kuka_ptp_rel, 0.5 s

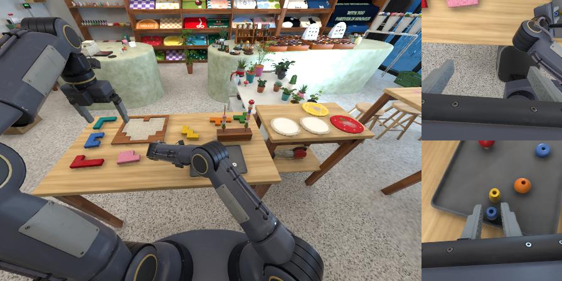R joints -43 83 7 50 -60 92 -48, 517 99 25, 30 -64 -71, -91 -42 0, 26. L joints -7 12 -8 61 -19 105 -6, 433 342 377, 0 0 -100, 0 -100 0, 110. Torso joints 455. Camera 53 1 669, 69 -1 -73, -1 -100 0

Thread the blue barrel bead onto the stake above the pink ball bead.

R: PTP_REL {A1 -0.46, A2 -2.28, A3 0.04, A4 0.12, A5 0.45, A6 1.58, A7 -1.55}
R: GRIP(8.8)
L: PTP_REL {A1 -0.02, A2 -0.04, A3 0.01, A4 0.05, A5 -0.01, A6 -0.01, A7 0.02}
